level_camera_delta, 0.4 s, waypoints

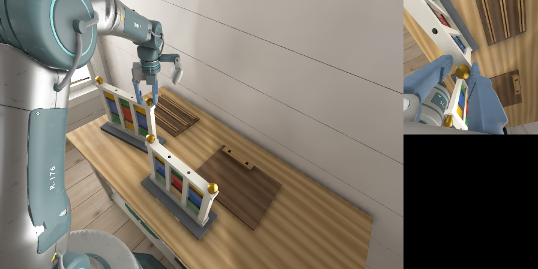R -138 482 608, 0 100 1, 98 0 20, 38. Base. Camera 1500, 8 73 68, 99 -11 0

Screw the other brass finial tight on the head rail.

R495500507500393499500 B500500500
